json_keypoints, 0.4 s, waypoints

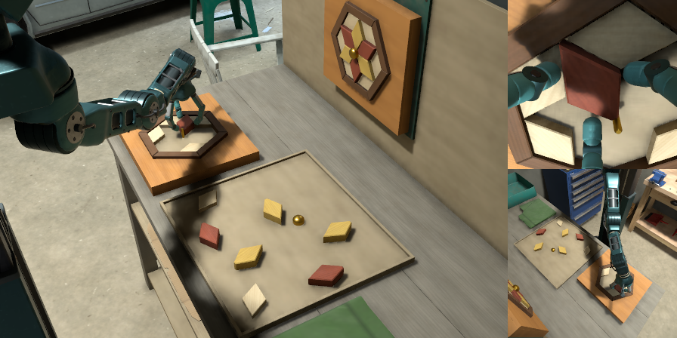R 475 478 56, 1 -1 -100, 0 -100 1, 59, tips 0 -38 152, 33 19 153, -33 19 152. Base. Camera 43 -1060 1098, 31 72 -62, 90 -43 -6
{"arm": {"points": [473.6, 478.8, 176.4, 474.6, 517.5, 56.1, 474.7, 438.3, 56.7], "thumb": [0.0, -38.1, 152.0], "index": [32.7, 18.9, 152.5], "middle": [-32.7, 18.9, 152.4]}, "base": [0.0, 0.0, 0.000]}

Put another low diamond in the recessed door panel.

{"arm": {"points": [474.3, 478.9, 225.6, 475.3, 517.7, 105.3, 475.4, 438.2, 105.9], "thumb": [0.0, -38.2, 152.0], "index": [32.7, 19.3, 152.5], "middle": [-32.7, 18.7, 152.4]}}
